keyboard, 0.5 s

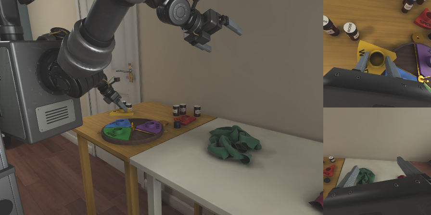R 196 -1 762, 79 38 49, 62 -43 -66, 110. L -218 343 1190, 50 80 34, 56 0 -83, 47. Camera 1237, -1 28 96, 100 2 0

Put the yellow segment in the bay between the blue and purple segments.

L> d25 r2 s22 e20 x5
